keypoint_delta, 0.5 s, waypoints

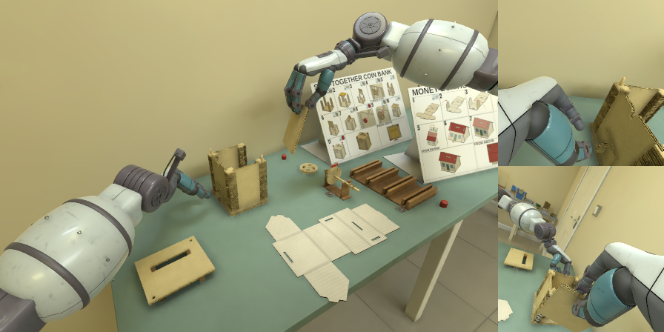R 129 252 732, -33 94 -12, -93 -35 -11, 1, tips 22 47 153, 30 68 154, 6 68 155. L -165 456 651, 59 70 40, 60 -5 -80, 9, tips 21 -37 153, 23 -80 155, 9 -54 93. Base. Camera 517, -3 51 86, 100 6 0

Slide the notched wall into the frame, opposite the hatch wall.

R410502529484491480498491470t501515495i499491496m500494497 L500501500503499496498499503t499500500i500500501m500500499 B500500500
